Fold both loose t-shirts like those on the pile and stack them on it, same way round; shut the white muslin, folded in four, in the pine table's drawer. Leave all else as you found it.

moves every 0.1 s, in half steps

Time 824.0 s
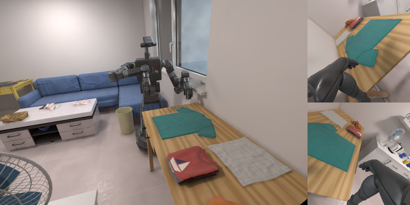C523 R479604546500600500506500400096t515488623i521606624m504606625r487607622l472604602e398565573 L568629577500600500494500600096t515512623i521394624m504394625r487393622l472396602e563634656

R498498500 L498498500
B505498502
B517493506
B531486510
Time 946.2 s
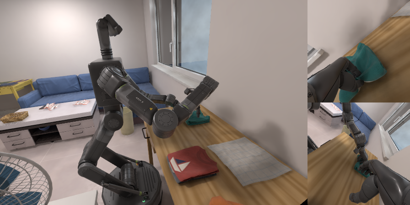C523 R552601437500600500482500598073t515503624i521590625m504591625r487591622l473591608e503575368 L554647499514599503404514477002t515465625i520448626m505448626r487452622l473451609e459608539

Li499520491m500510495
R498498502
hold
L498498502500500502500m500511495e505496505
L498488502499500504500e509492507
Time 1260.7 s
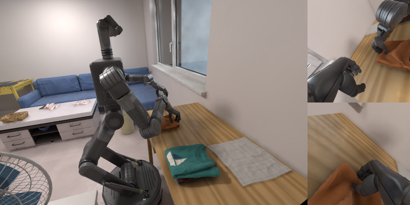C523 R527648493495600499598505521011t514529625i521556626m504554626r487556622l473557609e485610412 L508616542516598492411518543033t515477624i521429625m504429625r488429622l472427609e412575595

R495506495i500493499m500493499r500494500l500495500
R495508497i500493498r500494499l500495500
Rt501507498i499495498m501497498r500494499l500495500
Rt502519494i499491496m501495497
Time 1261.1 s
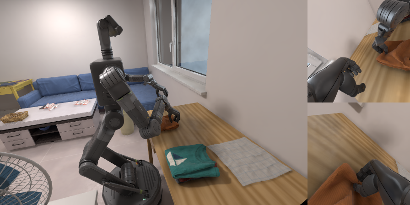C523 R527648493495600499598505521004t514530624i521549625m503549626r487550622l472551609e485610412 L508616542516598492411518543033t515477624i521429625m504429625r488429622l472427609e412575595

Rt504530489i498486494m501493496
Rt504531488i498484493m501492496
Rt504530488
Rt504530487m501490495
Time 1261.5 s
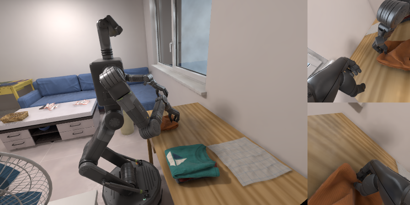C523 R527648493495600499598505521000t515535624i522549625m505549625r487548622l472549609e485610412 L508616542516598492411518543033t515477624i521429625m504429625r488429622l472427609e412575595

R500506498t504530487i497483492
Rt504531487
Rm501490495
Rt504531486i498482491
Ri499481491m502490495
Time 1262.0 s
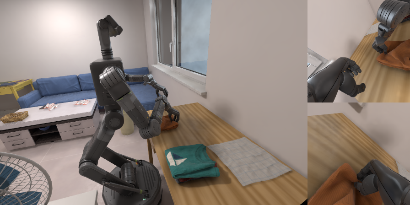C523 R527648493495600499598505521000t514535624i520549625m502548625r487548622l472549609e485610412 L508616542516598492411518543033t515477624i521429625m504429625r488429622l472427609e412575595

Rt505531486
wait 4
R499504496
R497496496500500498500
R497486496
R495476497501500496500
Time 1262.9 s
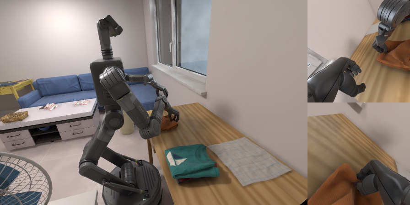C523 R526647493496600499598504521000t515535624i521549625m502547625r487547622l472549609e485610412 L508616542516598492411518543033t515477624i521429625m504429625r488429622l472427609e412575595

R495468497501502494500
R493464497501500494500t504531486e508496497
R494460499503500493500e510494498
R493458497503500493500
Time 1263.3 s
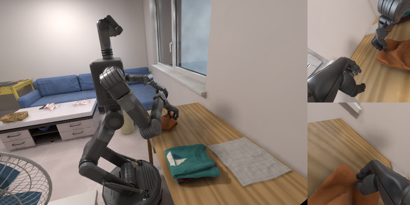C523 R525640492500600500598500521000t515536624i521549625m502547625r487547621l472549609e486610411 L508616542516598492411518543033t515477624i521429625m504429625r488429622l472427609e412575595

R491456495501500494500
R489454496501500494500
R489450496501500494500
R489450496501500494500
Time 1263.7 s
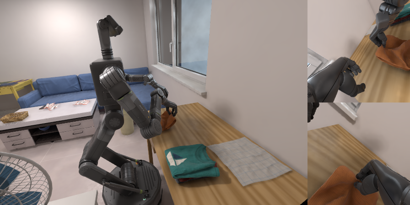C523 R523631492505600501598495521000t515536624i521549625m502547625r487547621l472549609e487609411 L508616542516598492411518543033t515477624i521429625m504429625r488429622l472427609e412575595

R493448495501500494500
R495448495501500494500
R499448496501500494500
R501448496501500492500e520488509
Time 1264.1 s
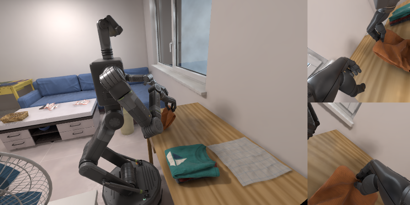C523 R522621491510600502597490521000t515536624i521549625m502547625r487547621l472549609e489608413 L508616542516598492411518543033t515477624i521429625m504429625r488429622l472427609e412575595

R503448495503500491500e522486509
R505450495503500493500
R507452495501500494500
R507452495501498494500
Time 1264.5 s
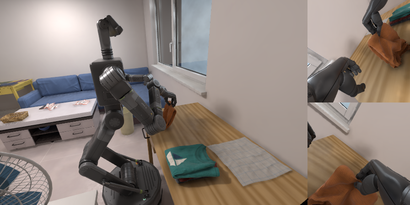C523 R524611491515599503597485521000t515536624i521549625m502547625r487547621l472549609e493605415 L508616542516598492411518543033t515477624i521429625m504429625r488429622l472427609e412575595

R507454495501498494500
R509456494
R511458492501500496500
R513460494501500494500
